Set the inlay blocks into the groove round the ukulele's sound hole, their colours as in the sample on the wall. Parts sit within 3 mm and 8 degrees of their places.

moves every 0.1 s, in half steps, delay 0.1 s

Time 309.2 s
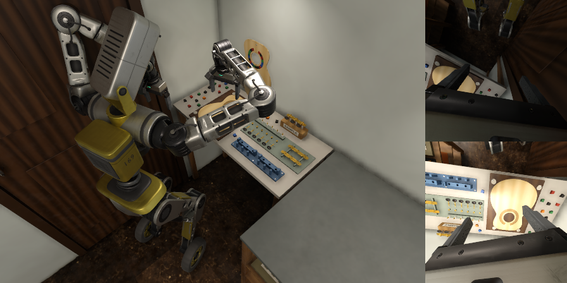C549 R499685474500600500414500550110e529641409 L424692472500600500414500550110e373587465

hold
B497500495
B489500481
B478501463
R500498494 L500498496 B469501447
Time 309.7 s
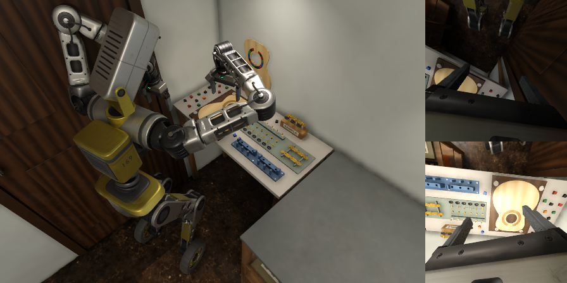C549 R501685465500600500416500555110e527641399 L425692467500600500416500555110e374587463

B464502438
B463502436
R500500500 B466502440
B472502451
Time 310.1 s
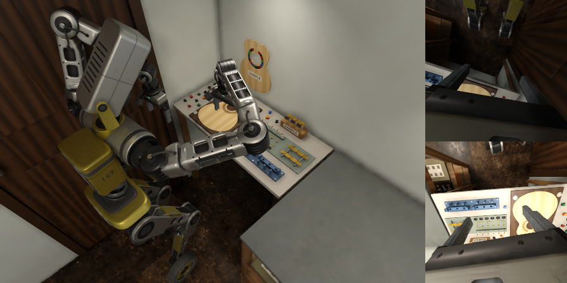C549 R501685433500600500428500569110e515641364 L428692449500600500428500569110e376587455

B481501466
R500500504 B491500484
B500500493
R502502504 B504500490
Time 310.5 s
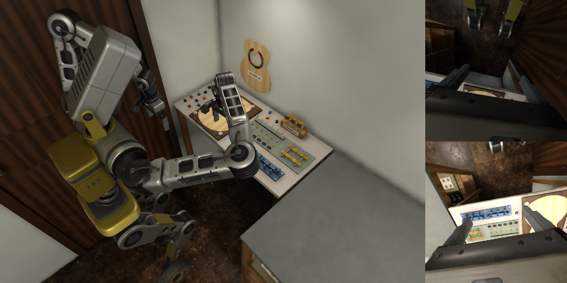C549 R500684423500600500433500574110e510641352 L428692444500600500433500574110e377587452

B506500480
B507500469
R500500498 B509500460
B511499452
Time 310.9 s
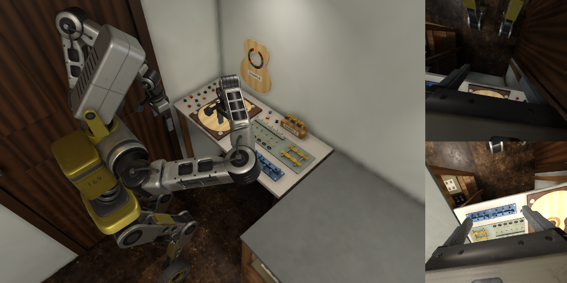C549 R505685416500600500439500579110e509641344 L435692442500600500439500579110e385587455

B512499444
B513499437
R500500498 B515499432
B516499427
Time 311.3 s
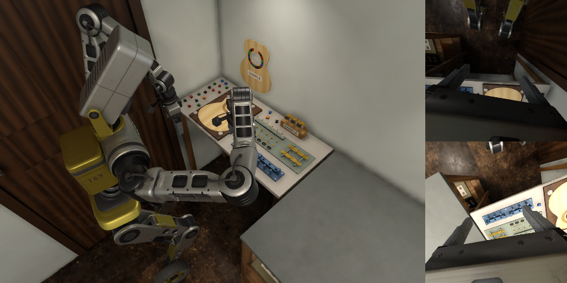C549 R514685398500600500455500589110e504641327 L449692437500600500455500589110e402587459

B517499423
L500500498 B518499420
B519499418
B519498417
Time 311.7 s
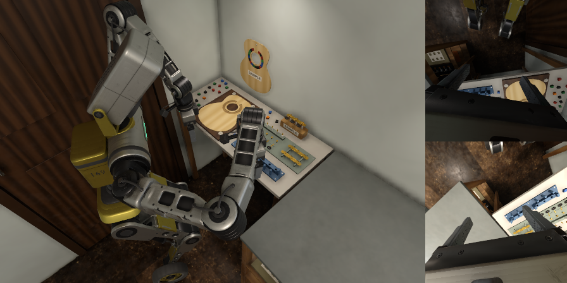C549 R519685373500600500477500597110e493641306 L466692426500600500477500597110e426587458

B518498418
B517498420
L500500500 B517499422
B517499426
